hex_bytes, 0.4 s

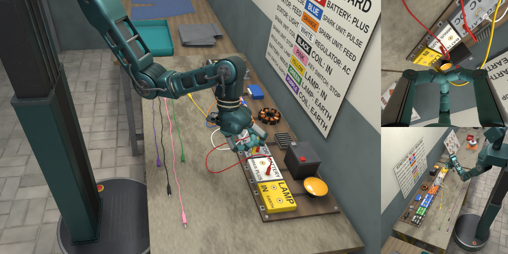R 203 592 624, 63 78 -5, 72 -56 40, 0, tips 0 -5 134, 9 5 137, -9 5 138. Base. Camera 755, 2 65 76, 100 -3 0

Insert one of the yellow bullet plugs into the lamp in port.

61D812A1469F78FB58FED800800800800800800800800800800800800
